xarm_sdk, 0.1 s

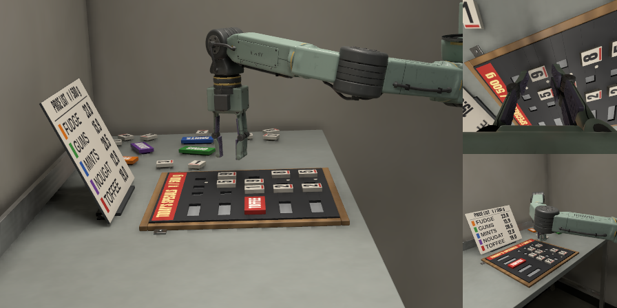R 767 -51 79, 0 0 -100, -92 40 0, 42. Base. Camera 822 1685 485, -3 -97 -23, -100 4 -4
arm.set_servo_cartesian([767.1, -51.1, 78.5, 179.8, 0.0, -113.4])
arm.set_gripper_position(298)
base.move(0.0, 0.0, 0.0)

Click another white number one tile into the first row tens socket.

arm.set_servo_cartesian([766.8, -51.6, 78.8, 179.8, 0.1, -113.4])
base.move(19.7, -35.9, 0.0)
